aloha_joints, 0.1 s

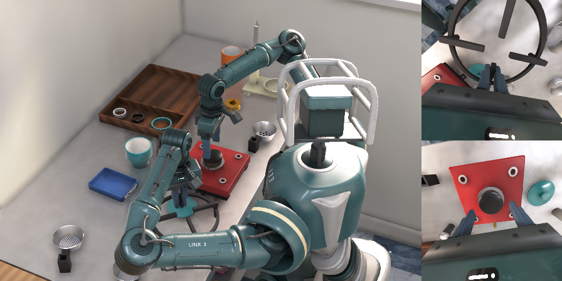R joints 127 30 -105 108 122 -84 62, 378 -82 118, -1 2 -100, -19 98 2, 75. L joints 110 49 -81 123 115 -101 38, 332 167 120, 0 -1 -100, 64 77 -1, 10. Torso joints 244. Base. Camera -286 1073 1202, 39 -68 -62, -87 -50 0
[1.926, 0.858, -1.421, 2.153, 2.007, -1.768, 0.668, 0.09, 2.214, 0.522, -1.833, 1.891, 2.136, -1.471, 1.079, 0.68, 0.244, 0.000, 0.000, 0.000]

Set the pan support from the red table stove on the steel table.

[1.849, 0.910, -1.463, 2.225, 1.920, -1.719, 0.661, 0.00, 2.217, 0.516, -1.837, 1.890, 2.146, -1.466, 1.074, 0.68, 0.243, 0.000, 0.000, 0.000]
